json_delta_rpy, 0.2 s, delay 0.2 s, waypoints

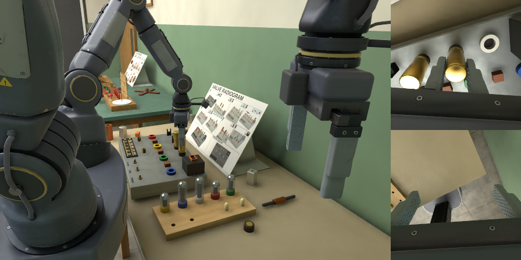R 421 -337 374, 0 0 -100, -21 -98 0, 110. L 385 375 113, 0 0 -100, -26 -96 0, 29. Base. Camera 205 -620 538, 21 91 -35, 97 -22 1

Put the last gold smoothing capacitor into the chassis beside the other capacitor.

{"right": {"position": {"x": -0.4, "y": -0.8, "z": -0.2}}, "left": {"rotation": {"roll": 0.0, "pitch": 0.0, "yaw": -53.8}, "grip": 0.21}}
